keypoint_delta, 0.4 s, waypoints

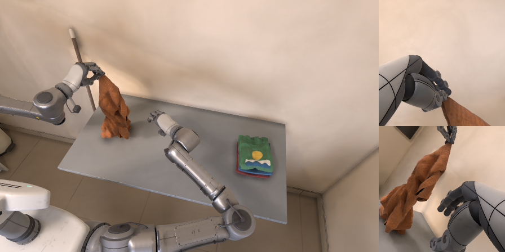R -148 853 667, -41 79 46, -52 -62 59, 53, tips 13 16 134, 25 85 135, 7 86 135, -11 86 131. L -365 626 757, 39 57 72, -27 82 -51, 0, tips 20 -55 130, 27 -59 136, 6 -59 136, -11 -51 132. Base. Camera 1104, 1 79 62, 100 -1 0

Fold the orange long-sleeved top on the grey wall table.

R501459499502502498497496504t499500500i500500500m500500500r500500500 L499459500500501499500501499t502478487i494520490m500512494r500500500 B500500500
